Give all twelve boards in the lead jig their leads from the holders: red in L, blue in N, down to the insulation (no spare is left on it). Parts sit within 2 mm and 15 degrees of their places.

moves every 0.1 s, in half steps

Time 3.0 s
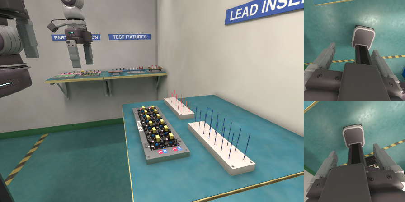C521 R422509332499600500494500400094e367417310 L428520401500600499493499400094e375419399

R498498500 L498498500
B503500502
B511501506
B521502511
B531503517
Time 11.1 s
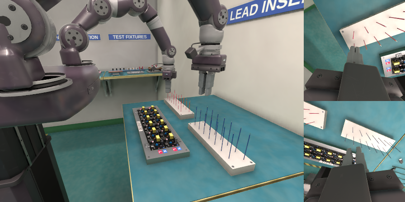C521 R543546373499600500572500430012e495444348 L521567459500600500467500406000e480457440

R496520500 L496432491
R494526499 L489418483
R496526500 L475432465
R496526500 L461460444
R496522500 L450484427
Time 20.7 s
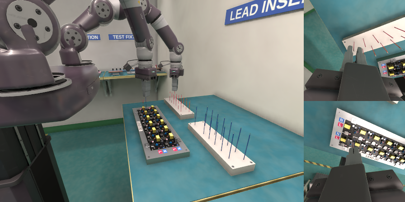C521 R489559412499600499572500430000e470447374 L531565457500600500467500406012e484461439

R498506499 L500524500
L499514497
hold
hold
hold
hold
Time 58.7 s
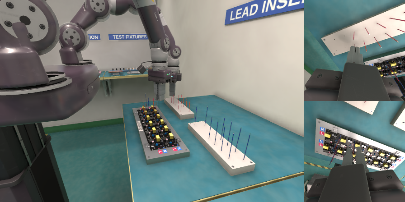C521 R505560403500600499572500430012e478448368 L525568443500600500468500405000e483457431

R499458497 L498462499
R502436492 L497440496
R507426486 L497424489
R522442471 L492420471
R537470454 L487426451
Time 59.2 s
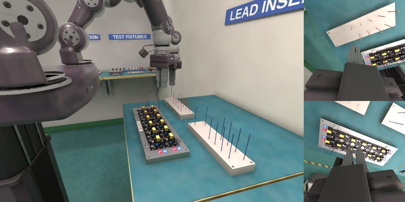C521 R508545399500600500572500431012e475439361 L524550439500600500468500405000e477446428

R552498439 L485446429
R562516428 L481466414
R565524426 L474482410
R565524426 L466490408
R563524425 L459496409
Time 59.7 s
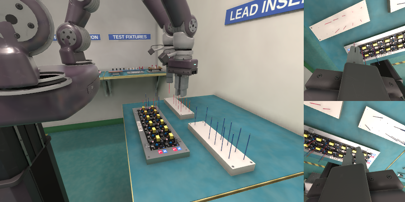C521 R526549380499600500572501430012e485441353 L517544417500600501468501405000e470437416

R563524425 L454496411
R562524426 L450496414
R561522430 L446498416
R554520438 L443500423
R543516450 L438506428
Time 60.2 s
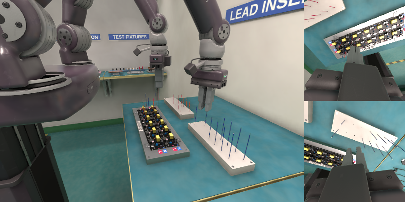C521 R542556362499600500572501430012e497448344 L503544395500600501468501405000e462432404

R529510465 L439526435
R519506476 L445546445
R510502489 L461560462
L476568481
R499500502 L488560492
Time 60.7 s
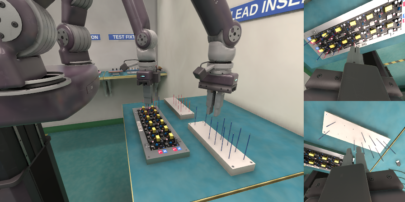C521 R546557357499600500572500430012e500450341 L493558385499600501468501405000e464438395

L495542497498502499500
L496528500
L497518501498500499500
hold
hold
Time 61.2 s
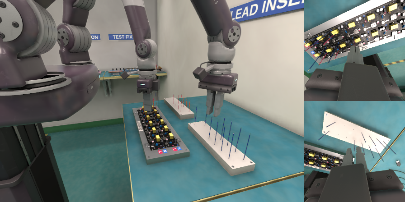C521 R546557357500600500572500430012e500450341 L493564384500600500467500405000e468443394

hold
hold
hold
R496498503 L496500500
L495500502
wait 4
L498498499
hold
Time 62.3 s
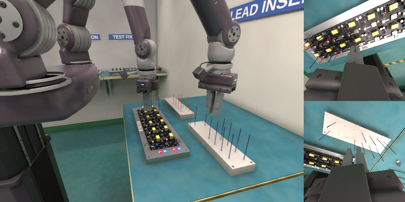C521 R546557358500600500572500430012e500450341 L493564384500600500467500405000e468443394

hold
hold
R499512502 L500502500
R498524504 L503506499
R499528502 L500508500
R500524500 L497506501
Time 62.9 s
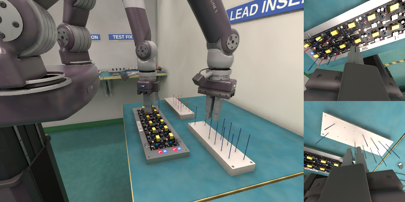C521 R546562358499600500572500430012e501453342 L493565384499600500467500405000e469444394

R497514501
hold
hold
R498498499
hold
hold
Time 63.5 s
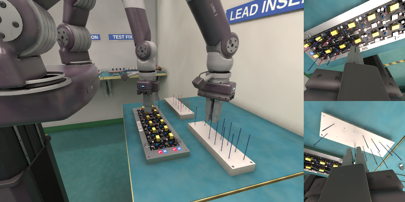C521 R546564358500600500572500430012e502455342 L493565384500600500467500405000e469444394

R497498501500500500488 L497502501500500500512
hold
hold
hold
hold
